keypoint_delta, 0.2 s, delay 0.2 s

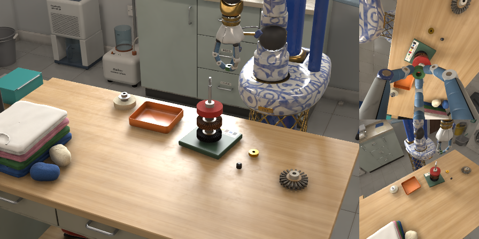R 153 793 1665, 0 100 0, -61 0 -80, 22, tips 0 -20 146, 16 9 146, -16 9 147. Base. Camera 1105, -1 52 86, 100 2 0

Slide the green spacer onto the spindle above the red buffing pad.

R436489495492501488510501512t500508496i489495494m511494494 B500500500
